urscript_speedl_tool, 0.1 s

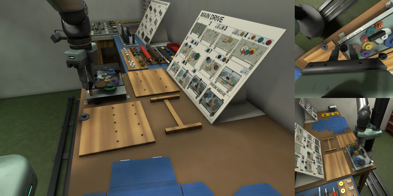R -205 279 558, 0 100 0, 24 0 97, 32. Base. Camera 362, -1 53 85, 100 2 0

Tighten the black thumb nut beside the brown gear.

speedl(in_tool([-0.002, -0.009, 0.001, 0.03, -0.03, -2.04]), a=5)
rq_move(182)
set_base([0.000, 0.000, 0.00])
